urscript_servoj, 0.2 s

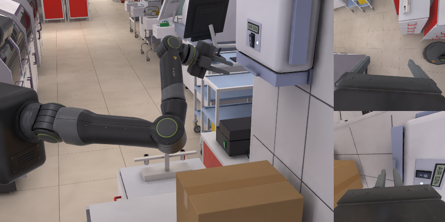R joints 44 79 106 32 -98 138, 538 -594 649, 66 -66 -37, 27 -26 93, 20. L joints 14 129 73 -47 87 -60, 426 560 702, 47 -5 -88, -69 -64 -33, 110. Torso joints 916. Camera -750 -1165 1042, 79 50 -36, 52 -85 -2
servoj([0.7713, 1.3821, 1.8537, 0.5558, -1.7033, 2.4047]) # right
rq_move(208) # right
servoj([0.2425, 2.2473, 1.2764, -0.8276, 1.5114, -1.0466]) # left
rq_move(0) # left
set_torso([0.916])

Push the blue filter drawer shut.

servoj([0.7391, 1.4506, 1.9797, 0.6298, -1.7708, 2.5109]) # right
rq_move(115) # right
servoj([0.2350, 2.2505, 1.2744, -0.8225, 1.5068, -1.0493]) # left
